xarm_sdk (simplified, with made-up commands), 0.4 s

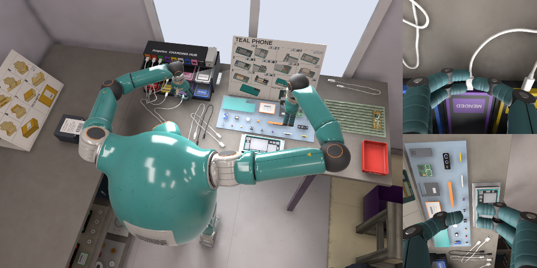R 359 -428 194, -1 0 -100, -100 -1 1, 18, tips 0 -18 129, 12 17 130, -12 17 131. L 497 87 27, 0 1 -100, 3 100 1, 4, tips 0 12 129, 12 -8 131, -12 -11 132. Base. Camera -354 -322 1348, 44 18 -88, 21 -97 -9
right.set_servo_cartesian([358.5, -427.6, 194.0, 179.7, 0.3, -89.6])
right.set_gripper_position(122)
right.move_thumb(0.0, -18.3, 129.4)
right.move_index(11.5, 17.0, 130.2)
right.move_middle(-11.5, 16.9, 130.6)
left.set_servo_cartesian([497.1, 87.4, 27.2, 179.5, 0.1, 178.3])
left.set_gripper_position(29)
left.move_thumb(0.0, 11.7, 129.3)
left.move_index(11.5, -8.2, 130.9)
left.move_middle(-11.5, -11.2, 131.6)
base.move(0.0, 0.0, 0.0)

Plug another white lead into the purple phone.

right.set_servo_cartesian([359.7, -427.7, 193.4, 179.6, 0.3, -89.6])
right.set_gripper_position(124)
right.move_thumb(0.0, -18.7, 129.4)
right.move_index(11.5, 16.9, 130.3)
right.move_middle(-11.5, 16.8, 130.6)
left.set_servo_cartesian([495.2, 87.5, 29.3, 179.4, 0.4, 178.5])
left.set_gripper_position(81)
left.move_thumb(0.0, 17.8, 129.3)
left.move_index(11.5, -17.2, 130.9)
left.move_middle(-11.5, -17.2, 130.6)
